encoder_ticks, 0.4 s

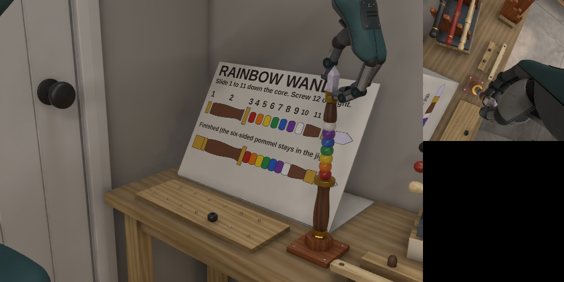R joints 29 37 68 76 100, 604 -271 300, 39 46 -80, -51 -62 -60, 22, tips 15 27 124, 24 62 125, 7 66 126. Torso joints 632. Camera -128 -325 434, 90 32 -31, 33 -94 0
2382,2464,2817,2908,3187,22,15,27,124,24,62,125,7,66,126,632

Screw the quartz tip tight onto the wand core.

2344,2426,2882,2882,3836,7,17,42,120,23,57,123,6,57,123,632
